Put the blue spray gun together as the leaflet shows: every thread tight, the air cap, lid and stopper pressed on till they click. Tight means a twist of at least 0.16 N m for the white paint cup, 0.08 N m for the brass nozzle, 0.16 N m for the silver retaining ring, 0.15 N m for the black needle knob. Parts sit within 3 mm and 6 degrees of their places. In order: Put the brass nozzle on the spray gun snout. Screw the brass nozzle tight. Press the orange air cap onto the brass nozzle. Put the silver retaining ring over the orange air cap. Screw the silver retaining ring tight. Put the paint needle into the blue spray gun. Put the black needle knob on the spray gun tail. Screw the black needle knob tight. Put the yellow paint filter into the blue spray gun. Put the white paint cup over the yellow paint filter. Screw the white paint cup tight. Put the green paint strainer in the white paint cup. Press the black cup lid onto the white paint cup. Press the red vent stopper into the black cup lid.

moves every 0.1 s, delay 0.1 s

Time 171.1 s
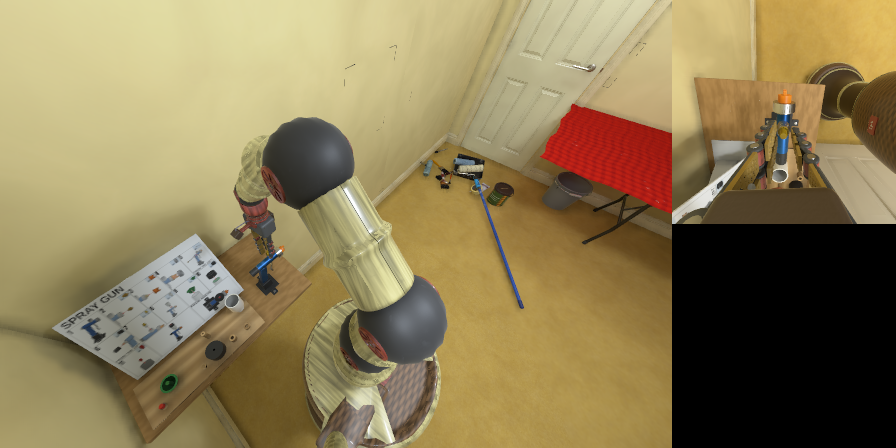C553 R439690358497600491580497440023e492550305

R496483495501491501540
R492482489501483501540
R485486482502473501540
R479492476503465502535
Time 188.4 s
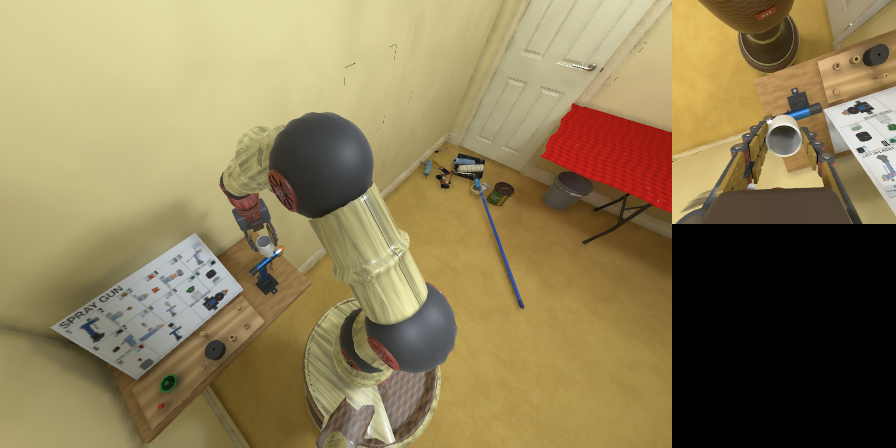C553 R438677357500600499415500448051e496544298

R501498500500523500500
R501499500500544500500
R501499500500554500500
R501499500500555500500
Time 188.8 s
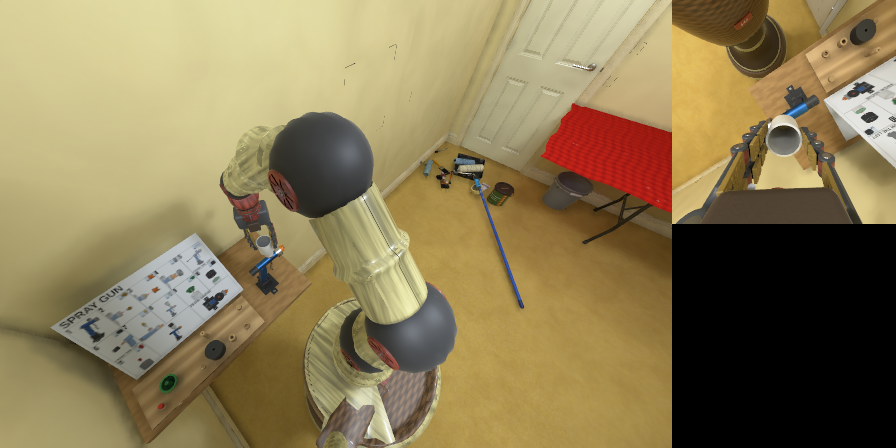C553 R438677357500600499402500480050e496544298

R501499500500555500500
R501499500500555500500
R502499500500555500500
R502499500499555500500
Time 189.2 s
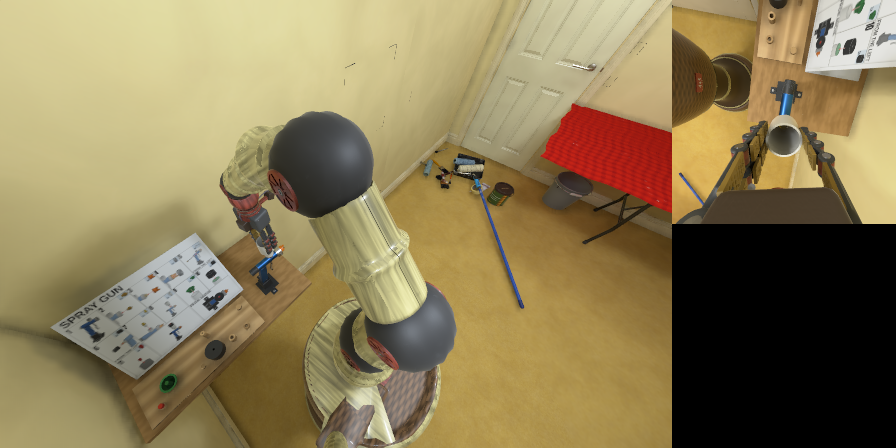C553 R438677358500600499420500559050e496544298

R502499500499555500500
R502499500499555500500
R502499499499555500500
R502499499499555500500
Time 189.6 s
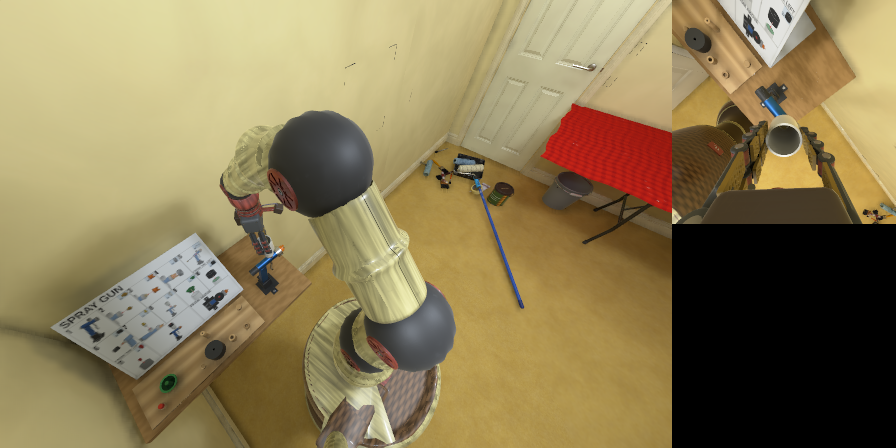C553 R438677358500600500490500600050e496544298

R502499499499555500500
R502499499499555500500
R502499499499555500500
R502499498499555500500
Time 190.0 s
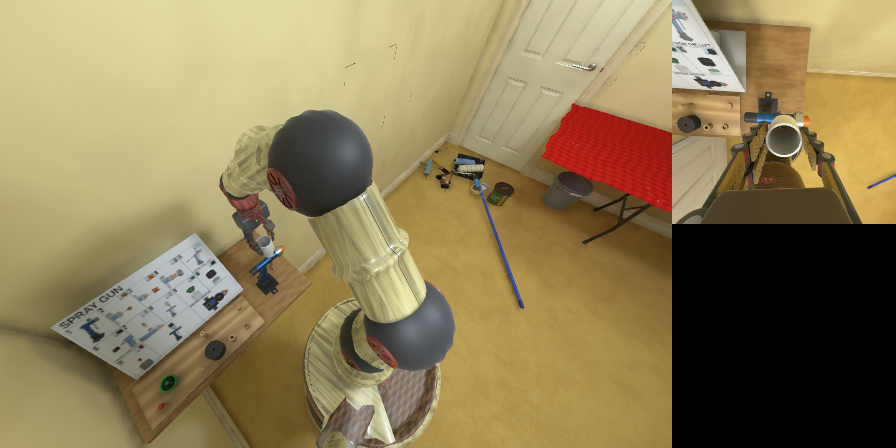C553 R438677358500600500567500574050e496544298

R502499498499555501500
R502499498499555501500
R502499498499555501500
R502499498499555501500
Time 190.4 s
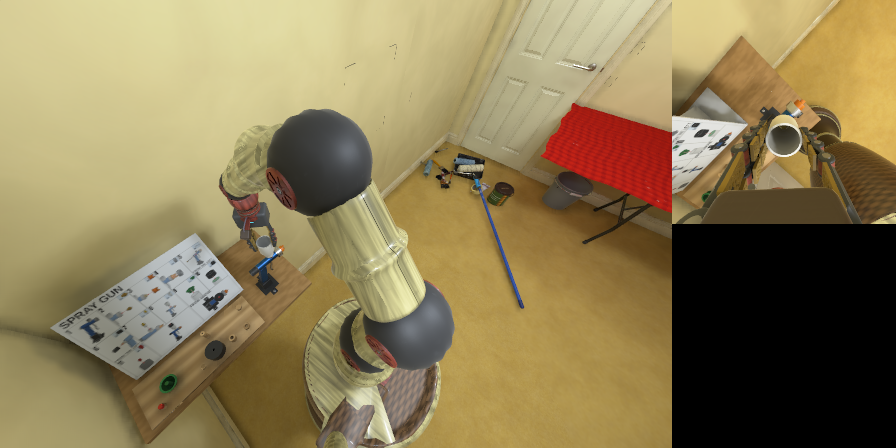C553 R438677357501600500600499499050e496544297

R501499498499555501500
R501499498500555501500
R501499498500555501500
R501499498500555501500
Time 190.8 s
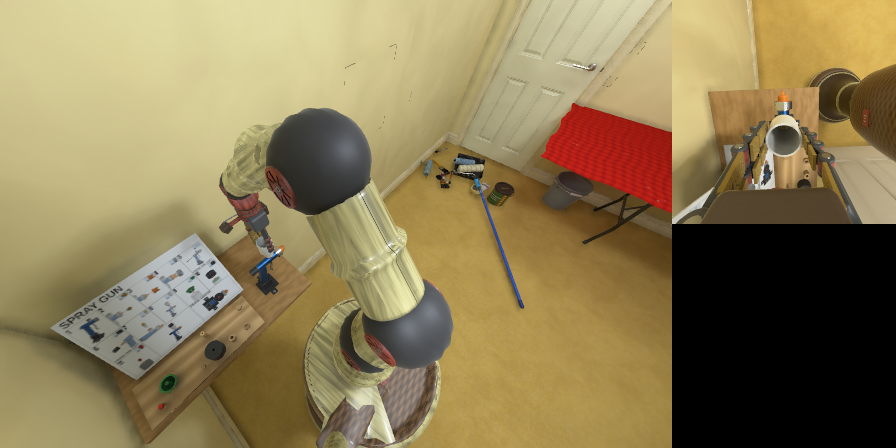C553 R438677357501600499567499425050e496543298

R501499498500555501500
R500499499500555501500
R500499499500555500500
R500499499500551500500
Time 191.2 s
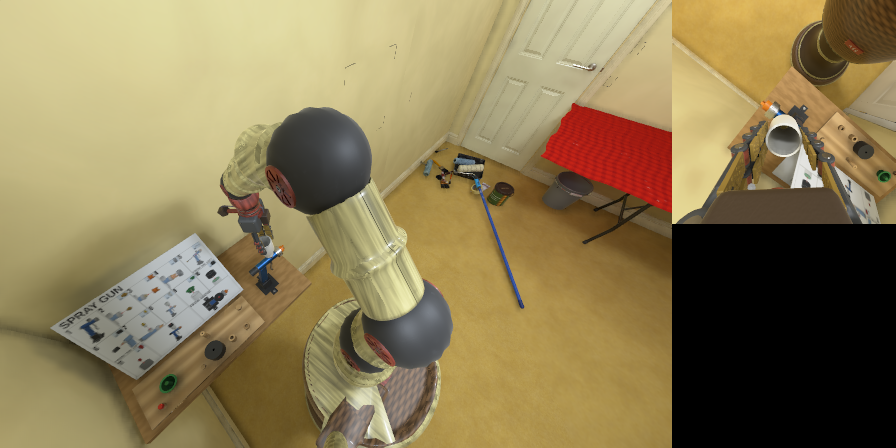C553 R438677357500600499489499401050e496543298

R500499499500532500500
R500499499500512500500
hold
hold
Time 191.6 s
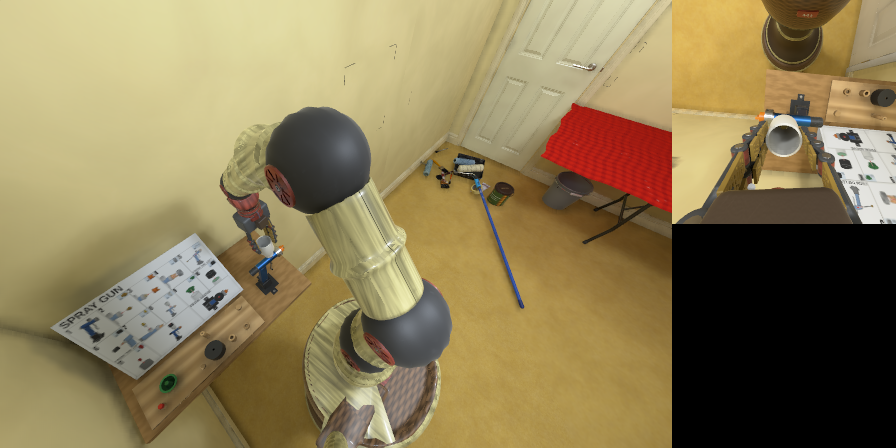C553 R438678357500600499443499418050e495543298

R501498499500499500512
hold
hold
hold
hold
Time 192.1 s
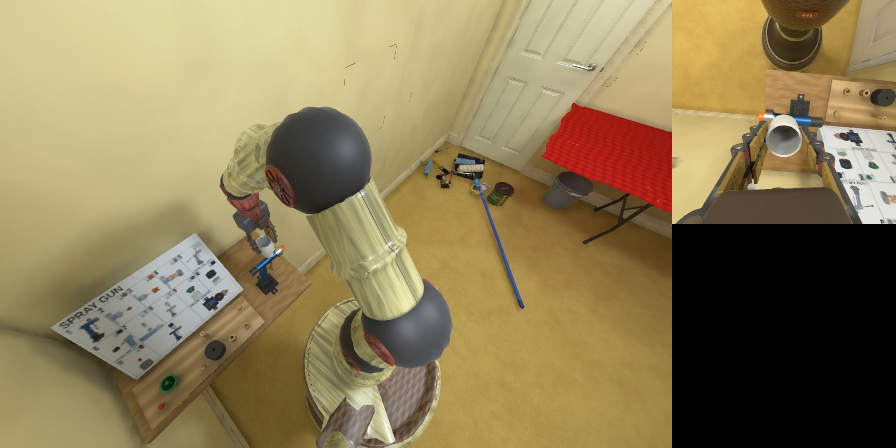C553 R438678357500600499443499418052e496543298

R501499500
R501499500500496500500
R501499500500477500500
R501498500500456501500
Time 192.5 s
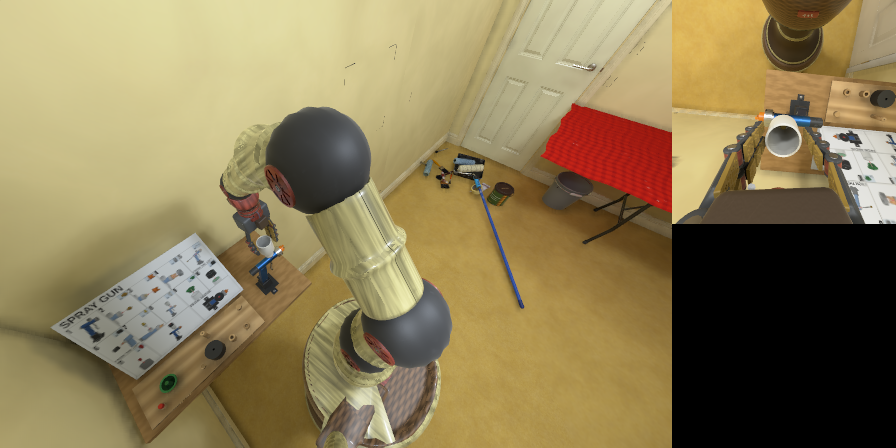C553 R438678357501600499445499416062e495543298

R501498500500447501500
R502498500501445500500
R502499500501445500500
R501499499500445500500
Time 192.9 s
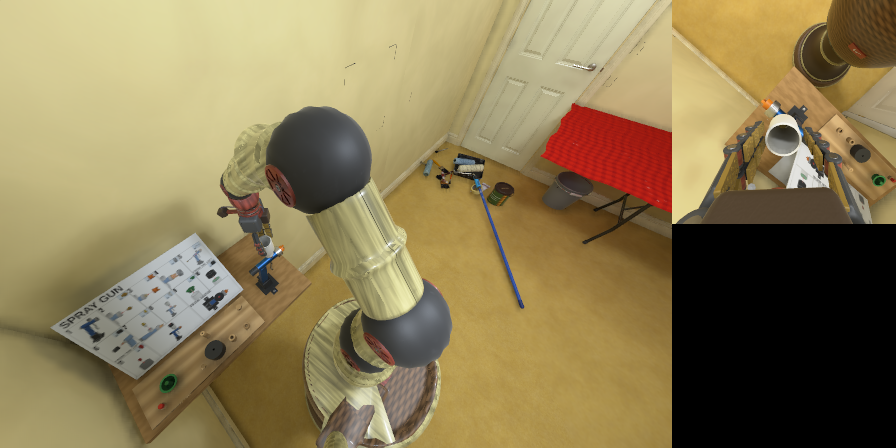C553 R438677357500600499516499401062e496543298

R501499499500445500500
R501499500500445500500
R502498500500445500500
R502498500500445500500
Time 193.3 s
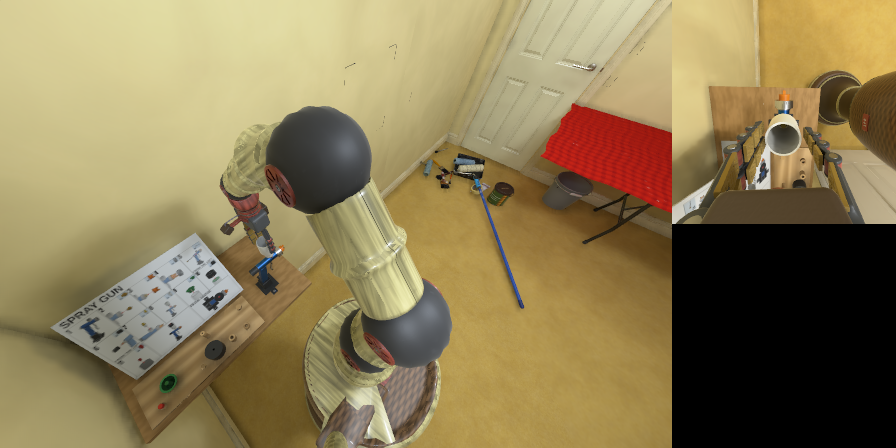C553 R438678357500600499584499446062e496543298

R501499500500445500500
R501499500500446500500
R501499500500446500500
R501499500500445500500
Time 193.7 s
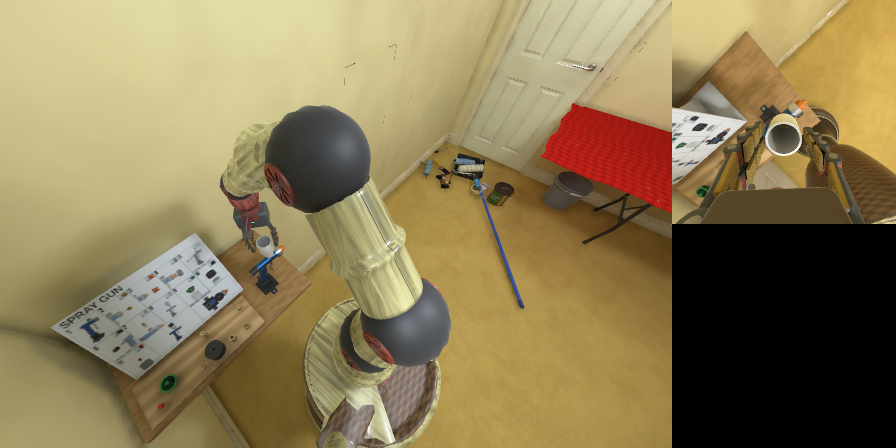C553 R438677357500600499597500526062e495543298

R501498500500445500500
R501498500500445501500
R501499500500445501500
R502499500501445500500
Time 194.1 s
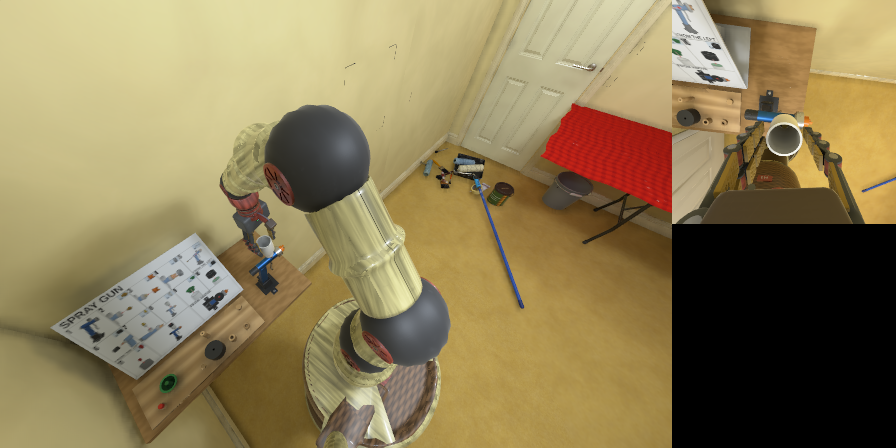C553 R438677357500600499545501589062e495543299

R501498500501445500500
R501498499500445500500
R501499499500445500500
R501499500500445500500
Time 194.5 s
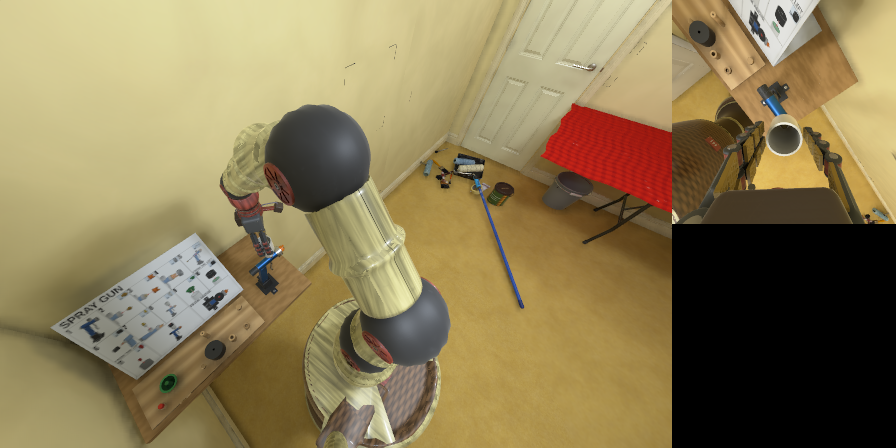C553 R438677357500600499464501593062e495543299

R501498500500446501500
R501498500500446501500
R501499499501445500500
R501499499501445500500
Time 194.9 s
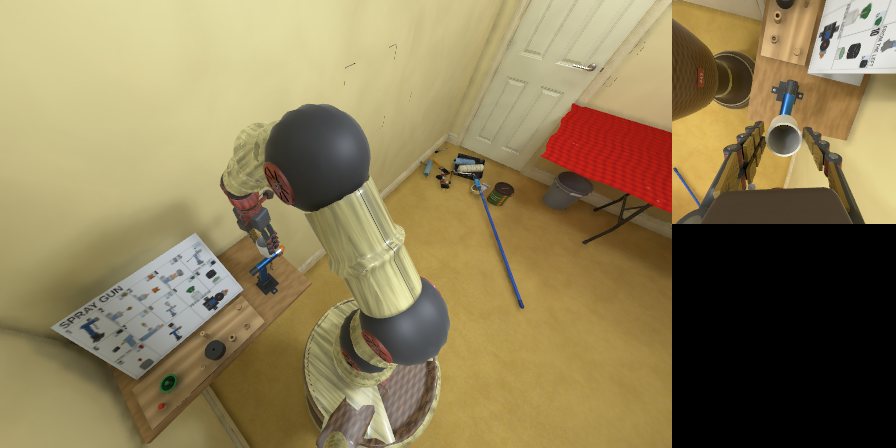C553 R438677357500600499407501536062e495543299

R501498499500445500500
R501498500500449500500
R501499500500468501500
hold
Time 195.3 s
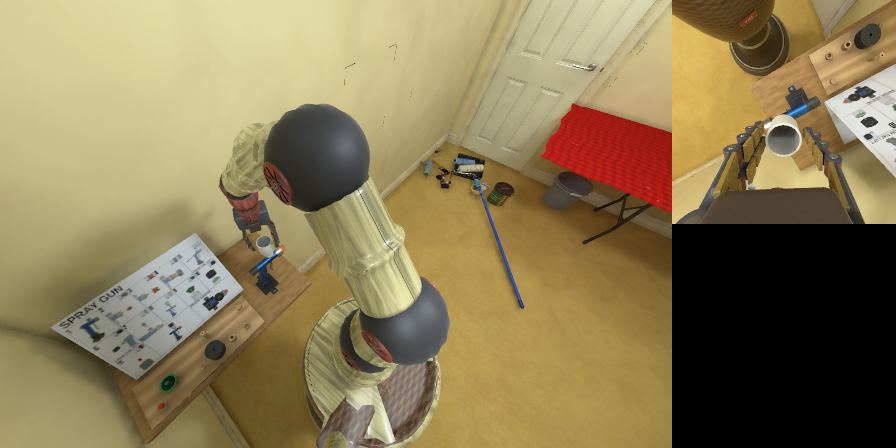C553 R438677357501600499410500456062e495543299

R502498500500499500500
hold
R501499500500500500482
R501499499
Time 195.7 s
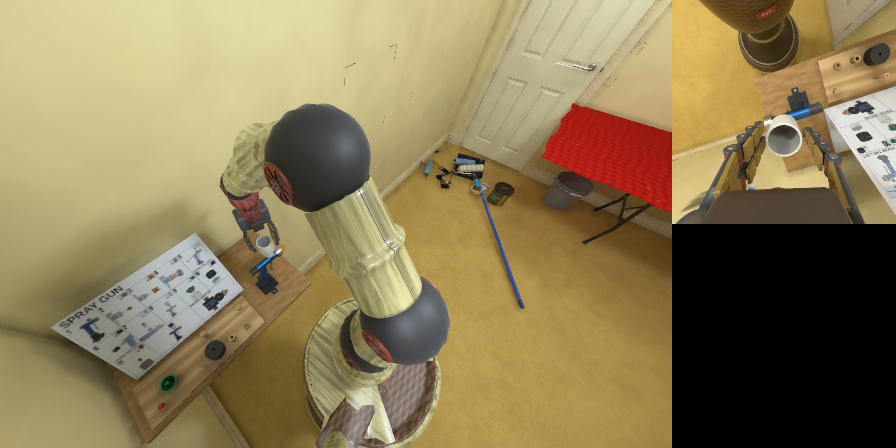C553 R438677357500600499415500448062e495543299

hold
hold
hold
hold
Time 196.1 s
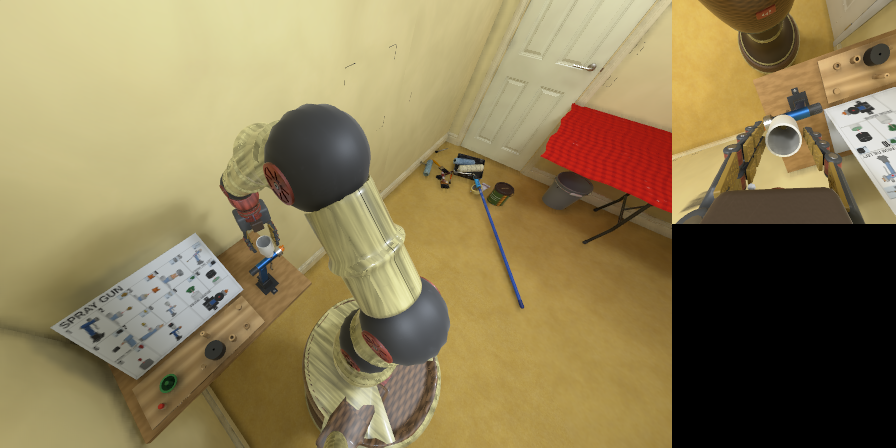C553 R438677357500600499415500448061e495543299

hold
hold
hold
hold
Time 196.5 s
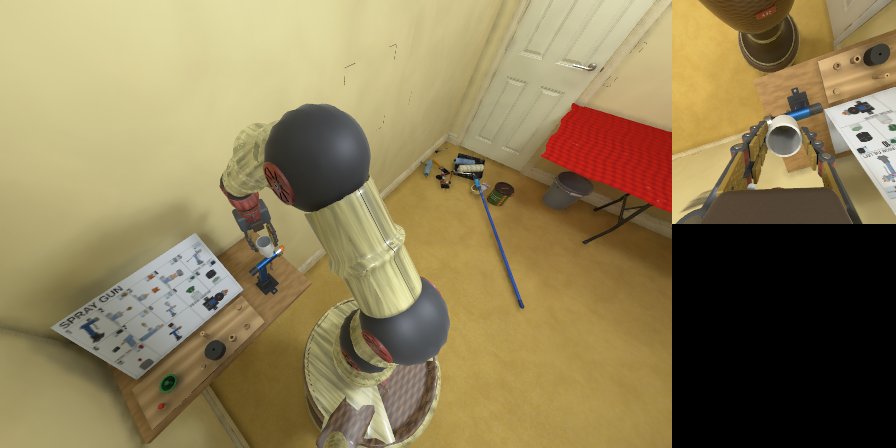C553 R438677357500600499415500448051e495543299

R501499500500504500490
R501499500500524500500
R500499500500544500500
R501499500500553500500
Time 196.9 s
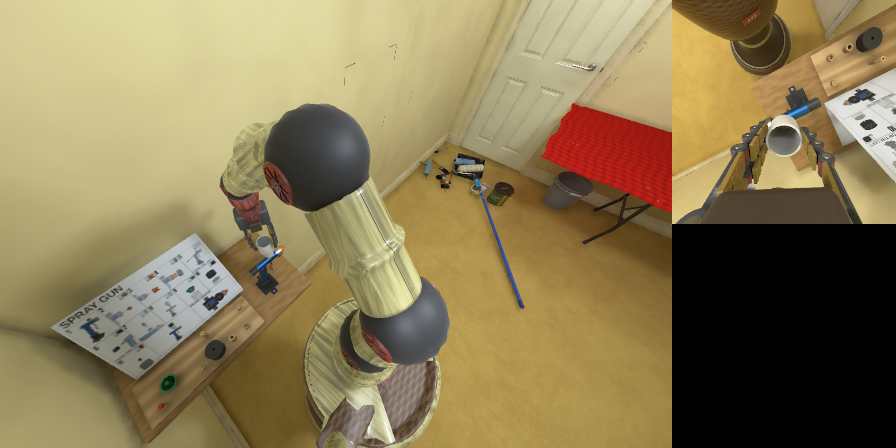C553 R438677357500600499404500470051e495543299

R501499500500555500500
R501499500500555500500
R501499500500555500500
R502499500499555500500
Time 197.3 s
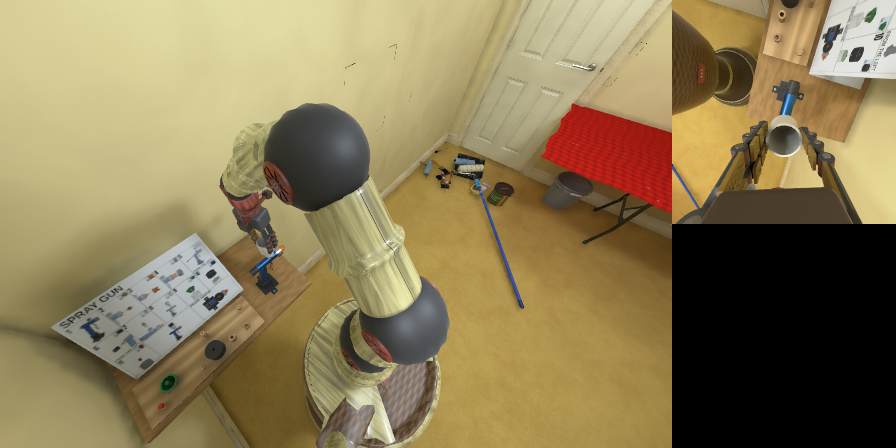C553 R438677357500600500414500551050e495543299

R502499500499555500500
R502499500500555500500
R502499500500555500500
R502499500499555500500
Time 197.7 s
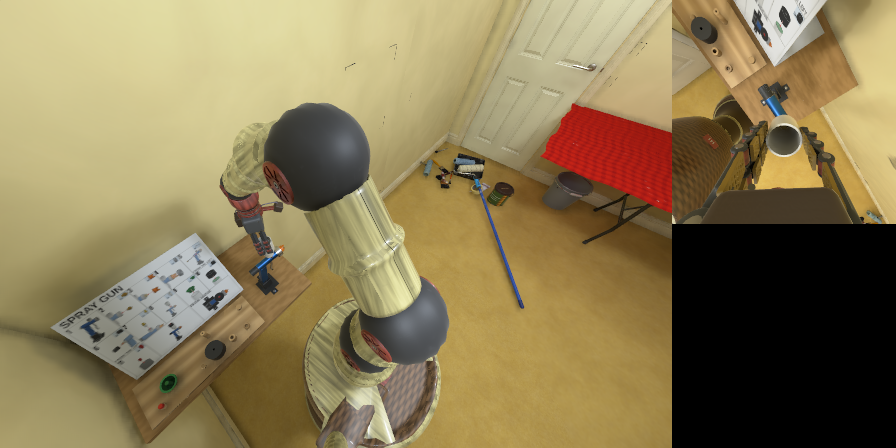C553 R438678357500600500480500598050e495542299

R503499499499555500500
R503499499499555500500
R503499499499555500500
R503499498499555500500
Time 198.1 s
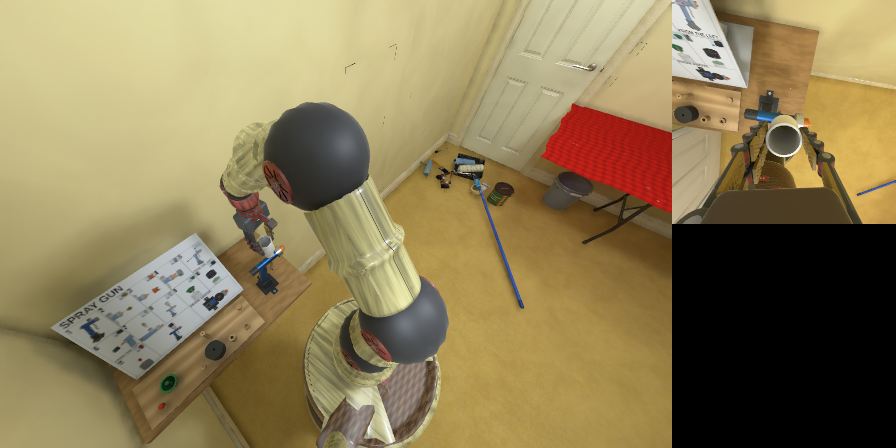C553 R438678358500600500559500580050e496542298

R503499498499555500500
R502499498499555501500
R502499498499555501500
R502499498499555501500
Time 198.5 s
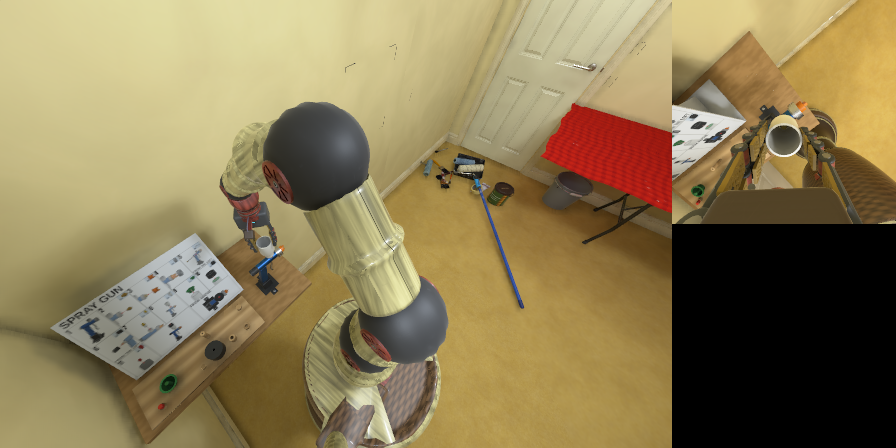C553 R438678357501600500600499510050e495542298

R502499498499555501500
R501499498499555501500
R501499498499555501500
R501499498500555501500
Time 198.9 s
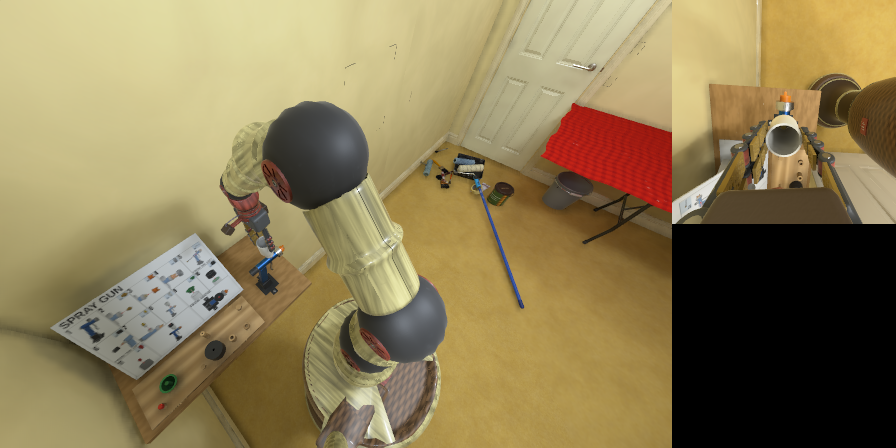C553 R438678357501600499574499433050e495542299

R501499498500555501500
R500499498500555500500
R500499498500555500500
R500499499500555501500
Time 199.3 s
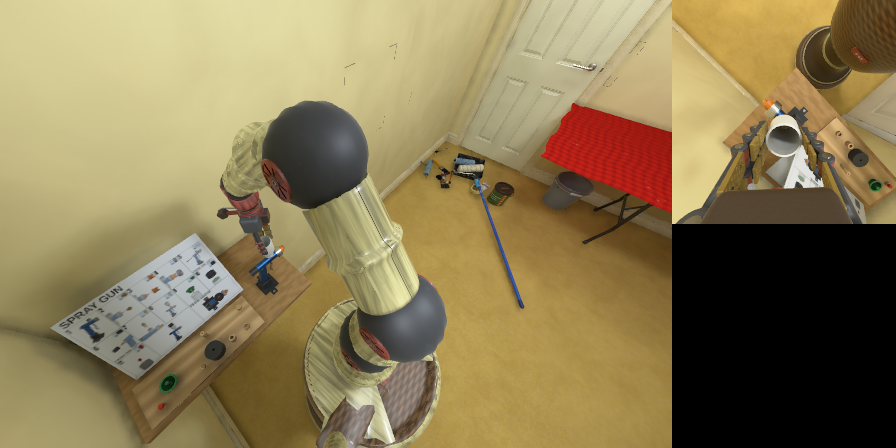C553 R438678357501600499500499400050e495542299

R500499499500551501500
R500499499500532500500
R500499499500511500500
hold
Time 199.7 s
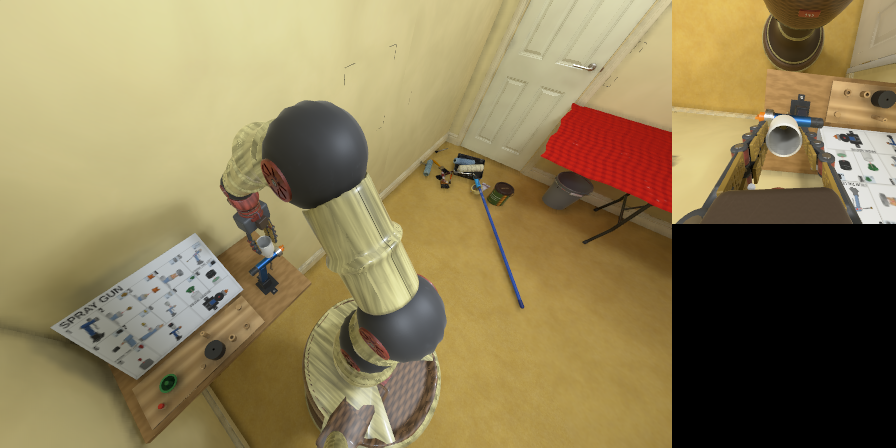C553 R438678357500600499443500418050e494542299

hold
R500499499500500500512
hold
hold
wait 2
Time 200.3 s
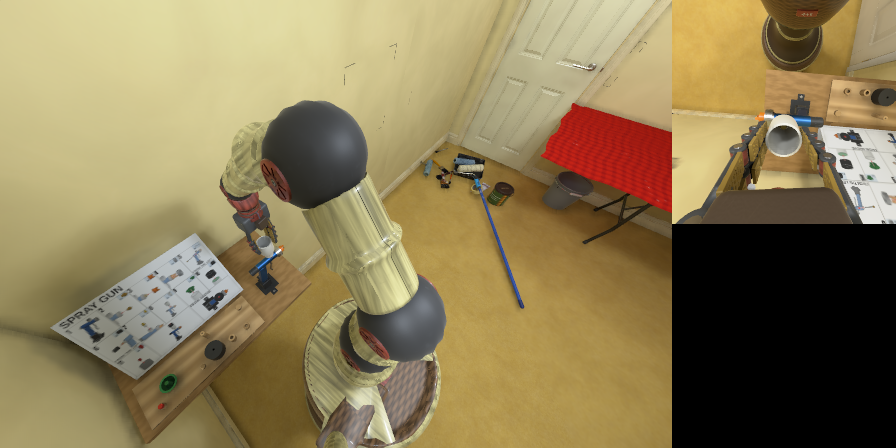C553 R438678357501600499443500418055e494542299

hold
R502498500500488501500
R502498500500466501500
R502498500500451500500
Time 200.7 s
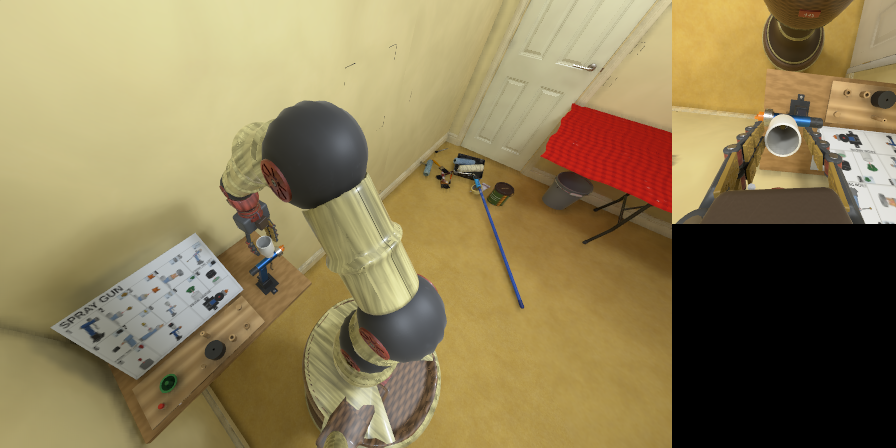C553 R438678357500600499449499414062e495542299

R501499500500447500500
R501499500500447500500
R501499500500447500500
R502498499500447500500
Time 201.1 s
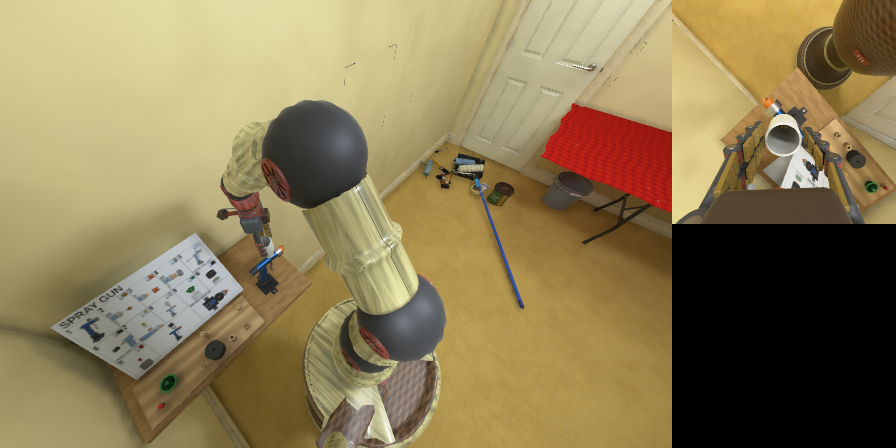C553 R438678357500600499523499403062e495542299

R502498499500447500500
R501498500501447501500
R501499500500447501500
R502499500500447500500
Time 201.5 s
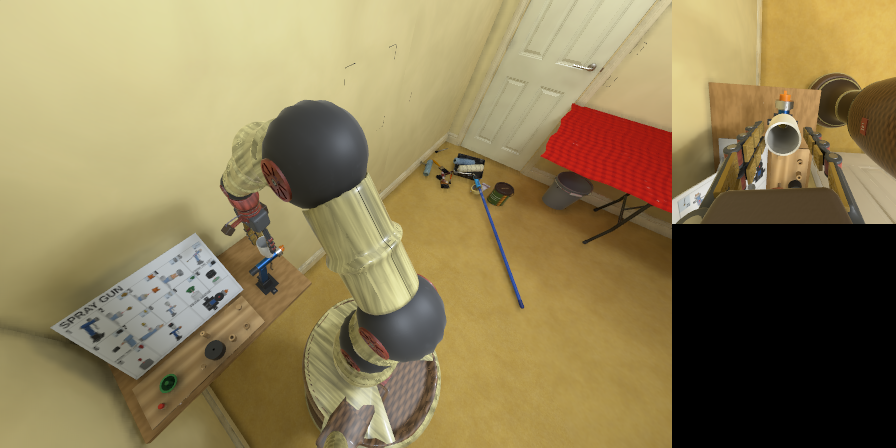C553 R438678357500600499587500450063e495542299

R501499500500447500500
R501499500500459500500
R501498500500481500500
hold
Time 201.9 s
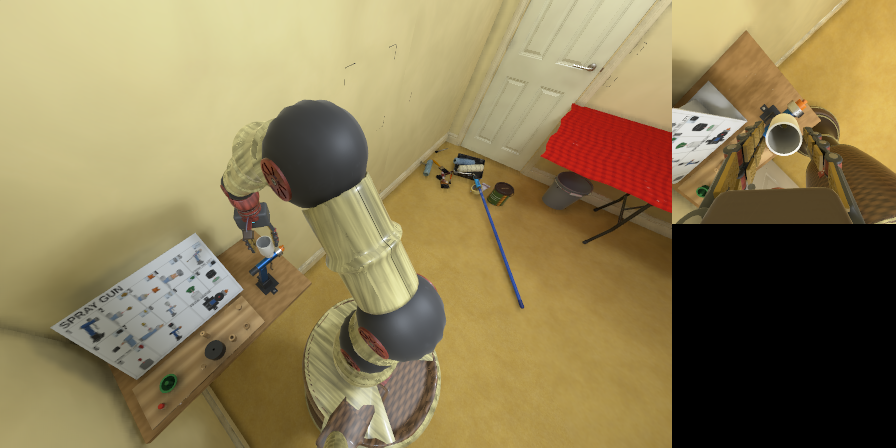C553 R438678357500600499598500521062e495542299

hold
hold
R502499500500500500482
hold
hold
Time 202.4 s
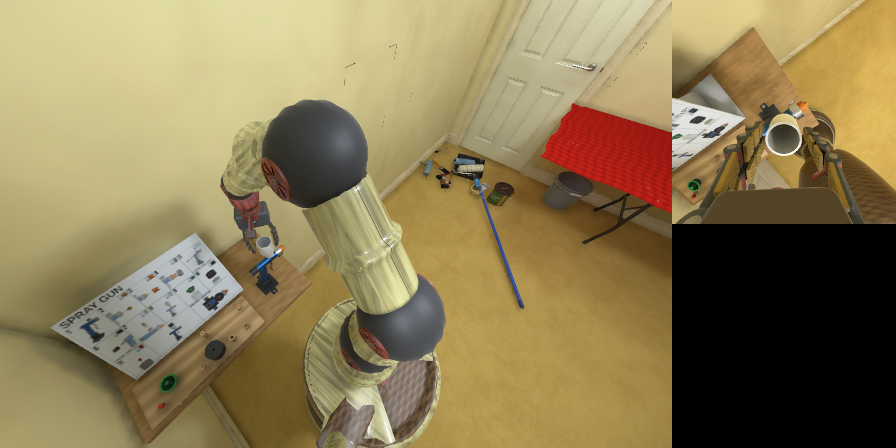C553 R438678357500600499597500525063e495542299

hold
hold
hold
hold
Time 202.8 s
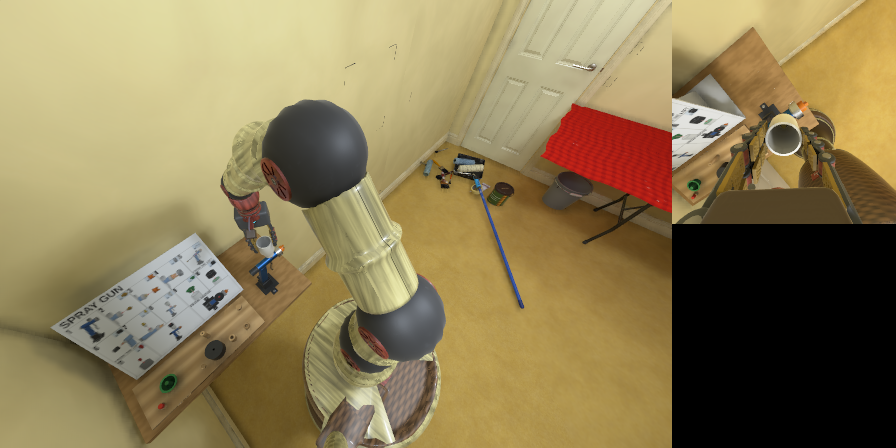C553 R438678357500600499597500525051e495542299

hold
R501499499500513500492
R501499499500535500500
R501499499500551500500
